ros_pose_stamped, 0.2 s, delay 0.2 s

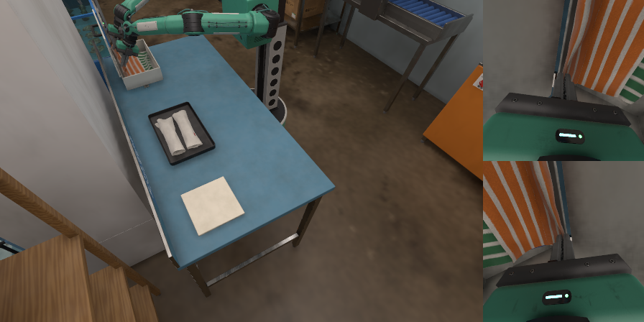R 830 -284 117, 54 0 -84, 84 0 54, 2. L 828 -76 117, 54 -1 -84, -84 0 -54, 2. Base. Camera 865 1416 967, -28 -53 -80, -88 48 -1
right_pose: {position: {x: 0.8300, y: -0.2839, z: 0.1166}, orientation: {x: 0.677, y: 0.679, z: 0.200, w: 0.202}}
right_gripper: {position: 0.0021}
left_pose: {position: {x: 0.8278, y: -0.0762, z: 0.1170}, orientation: {x: -0.677, y: 0.680, z: -0.201, w: 0.196}}
left_gripper: {position: 0.0025}
base: {forward: 0.0000, left: 0.0000, turn_left: 0.000}

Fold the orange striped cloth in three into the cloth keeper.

right_pose: {position: {x: 0.8364, y: -0.2837, z: 0.1081}, orientation: {x: 0.675, y: 0.678, z: 0.204, w: 0.209}}
right_gripper: {position: 0.0000}
left_pose: {position: {x: 0.8346, y: -0.0753, z: 0.1099}, orientation: {x: -0.675, y: 0.678, z: -0.207, w: 0.202}}
left_gripper: {position: 0.0057}
